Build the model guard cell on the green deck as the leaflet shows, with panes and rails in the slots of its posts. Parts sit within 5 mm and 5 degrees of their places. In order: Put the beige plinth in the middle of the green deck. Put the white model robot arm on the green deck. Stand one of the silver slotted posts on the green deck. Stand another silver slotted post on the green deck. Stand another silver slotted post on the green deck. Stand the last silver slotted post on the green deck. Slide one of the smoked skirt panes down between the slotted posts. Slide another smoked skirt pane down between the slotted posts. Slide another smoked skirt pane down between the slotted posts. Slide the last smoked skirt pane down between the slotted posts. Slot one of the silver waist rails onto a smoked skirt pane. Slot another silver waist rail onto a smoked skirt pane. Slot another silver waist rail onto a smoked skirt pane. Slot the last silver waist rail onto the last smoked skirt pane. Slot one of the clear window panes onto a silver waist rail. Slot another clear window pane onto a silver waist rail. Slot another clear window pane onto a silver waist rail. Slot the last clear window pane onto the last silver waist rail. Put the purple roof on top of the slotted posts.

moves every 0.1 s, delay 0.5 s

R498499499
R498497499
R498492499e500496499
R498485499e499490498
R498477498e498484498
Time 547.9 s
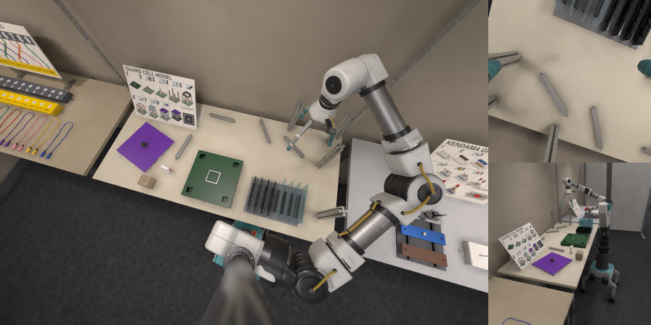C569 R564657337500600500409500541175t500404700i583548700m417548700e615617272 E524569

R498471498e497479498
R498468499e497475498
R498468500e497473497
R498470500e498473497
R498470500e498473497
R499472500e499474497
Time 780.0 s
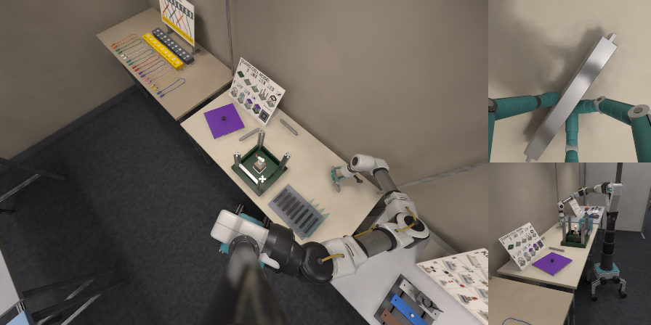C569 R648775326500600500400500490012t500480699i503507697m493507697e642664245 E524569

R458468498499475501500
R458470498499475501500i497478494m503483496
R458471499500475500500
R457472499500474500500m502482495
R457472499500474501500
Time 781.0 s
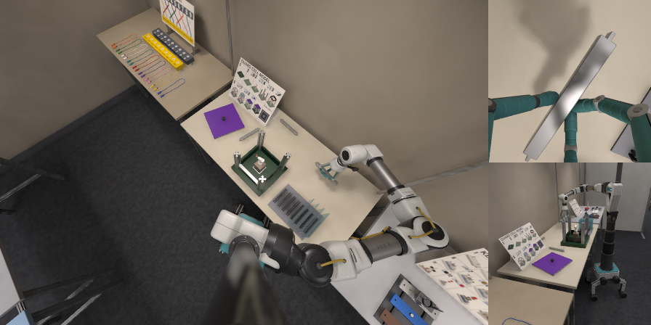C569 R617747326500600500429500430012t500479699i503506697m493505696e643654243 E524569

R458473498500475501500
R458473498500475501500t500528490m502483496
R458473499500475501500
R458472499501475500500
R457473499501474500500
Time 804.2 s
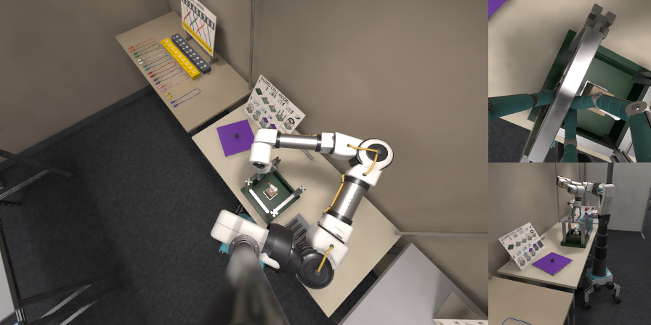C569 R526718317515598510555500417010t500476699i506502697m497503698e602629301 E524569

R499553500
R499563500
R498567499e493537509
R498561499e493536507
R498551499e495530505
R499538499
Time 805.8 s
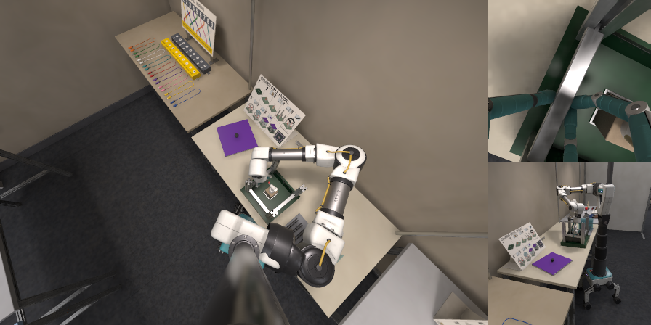C569 R527755317515598511555501417010t500476699i506502698m498503698e598651306 E524569

R498486500t500499500i502500499m498500499
R499483499t500498500i502501500m498501500
R499482499t500491500i513507501m487506500
R499484499i515510501m481509500
Rt500495500m483508500
R498494499t500501500
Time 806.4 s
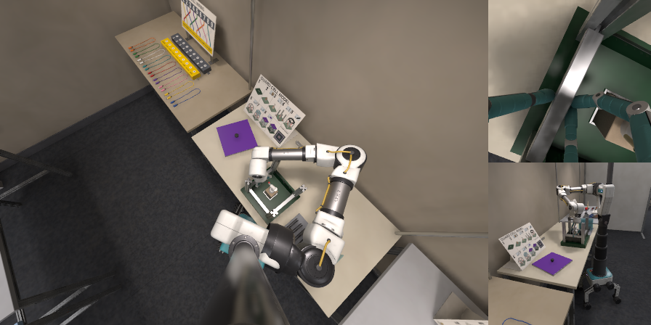C569 R526754317515598511555501417015t500473699i508504698m496505699e598650306 E524569

Rt500504500
Rt500504500
Rt500504500
Rt500504500
R499493500t500495500i507504500m493504500
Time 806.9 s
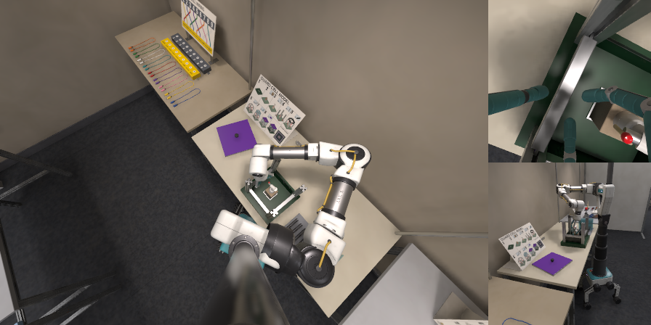C569 R526748317515598511555501417046t500465699i523513699m477513699e599647306 E524569

R499484500
R499469500
R499455499
R500442499e509464490
R502435499e510460487
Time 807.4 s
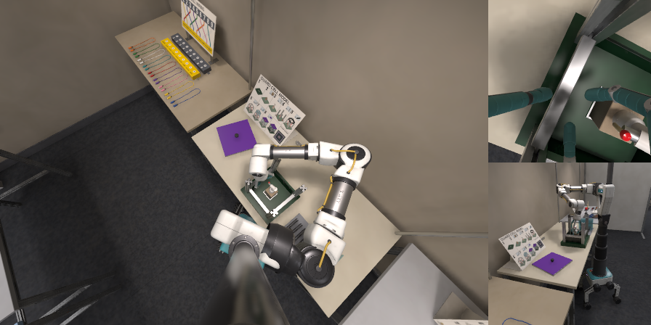C569 R526748317515598511555501417044t500471699i524514699m475514699e599647306 E524569

R509433500499496499500
R521436500498492499500
R536448501497486499500
R550466501496482500500
R559486502495478500500
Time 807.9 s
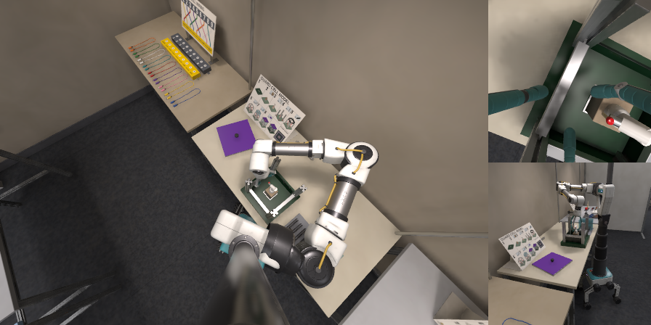C569 R527733317515598511555501417059t500464699i531518699m469518699e601636303 E524569

R565503502495477500500
R565515503495476500500
R564522504495476500500e543520447
R561526507496475499500e536520451
R558526512496475500500
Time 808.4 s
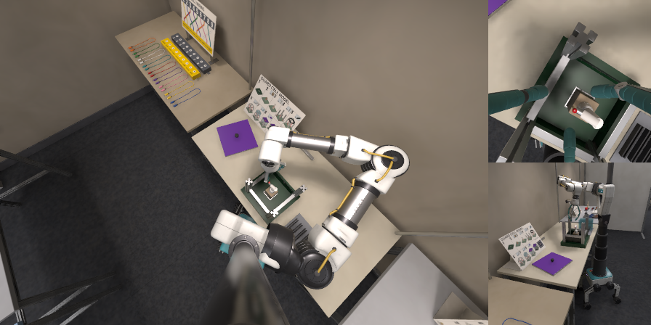C569 R541712318513599510570498428059t500464699i531518699m469518699e617628289 E524569

R555527516496475500500
R552527521496475500500
R549528526497475500500
R545527530497475500500
R542527535497475501500
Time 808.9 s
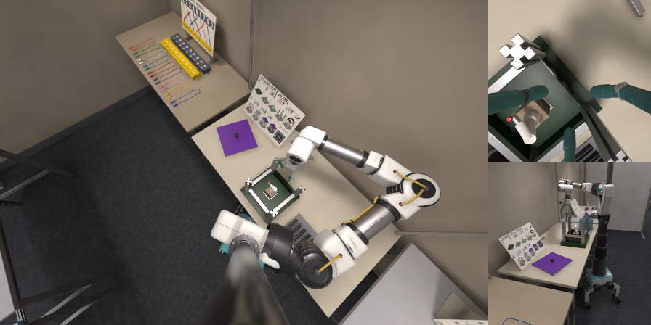C569 R564719320510599508588495452059t500464699i531518699m469518699e633636269 E524569

R539527539497475501500
R535528544498475501500e494514514
R531527549498475501500
R528527553499475501500
R525527557499475501500
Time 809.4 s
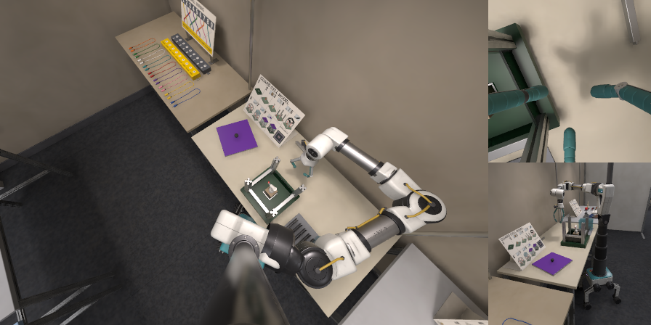C569 R585731331506600505599494488059t500464699i531518699m469518699e637644262 E524569

R523529558499476501500
R521532558499476501500
R519537556499478501500
R517543552500479501500
R514547544500482501500
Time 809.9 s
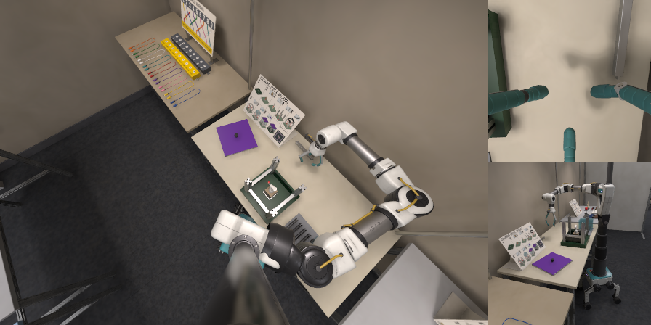C569 R598742351503600502597497523059t500464699i531518699m469518699e633650271 E524569

R511549533500486501500
R506545522501491500500
R503537512501495500500
R501525505
hold
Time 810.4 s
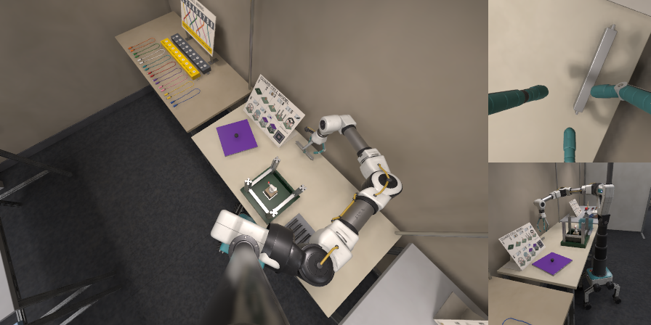C569 R606756371500600500587500548059t500464699i531518699m469518699e620661287 E524569

R499505500501499499500
hold
hold
hold
R499508500t500502500i498499500m502499500
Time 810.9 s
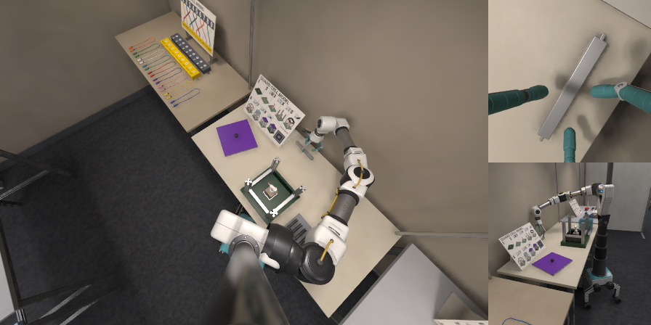C569 R609772378499600500582501557059t500464699i531518699m469518699e612671293 E524569

R500517501t500505500i496498500m504498500
R500523501
R500522500t500505500i496498500m504498500
R499514500t500505500i496498500m504498500
R498507499t500505500m504498500
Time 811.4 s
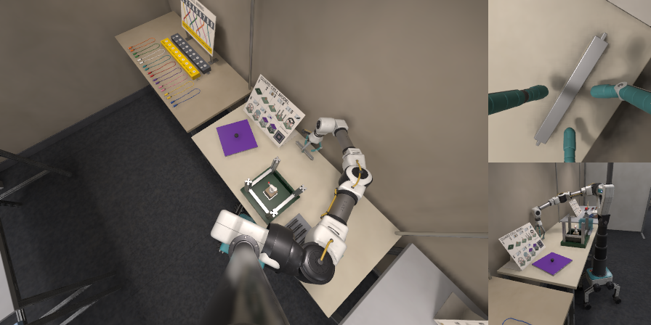C569 R609773378500600500581500558059t500464699i531518699m469518699e612671293 E524569

Rt500505500i497498500m504498500
Rt500504500i497498500m503498500
Rt500504500i497498500m503498500
Rt500504500i497498500m503498500
Rt500505500i497498500m503498500
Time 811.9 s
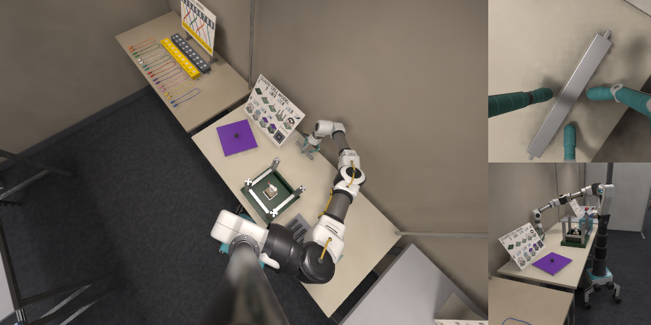C569 R609780379500600500581500558045t500472699i525514699m475515699e608676295 E524569

Rt500505500i497498500m503498500
Rt500505500i497498500m503498500
Rt500499500i501500500m503498500
Rt500499500m503498501
Rm503498500
